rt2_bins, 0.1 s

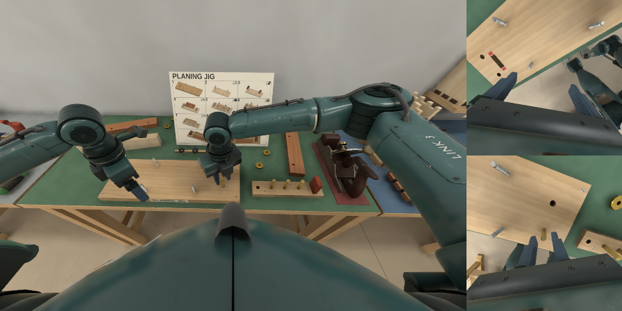R 389 35 75, 1 0 -100, 48 -88 0, 28. L 339 280 124, 0 1 -100, -72 -69 -1, 104. Base. Head 0 49. Camera 107 1 511, 66 0 -75, 0 -100 0

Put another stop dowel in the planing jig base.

0 127 113 137 128 128 128 189 130 110 127 128 127 125 97 128 128 128 128 128
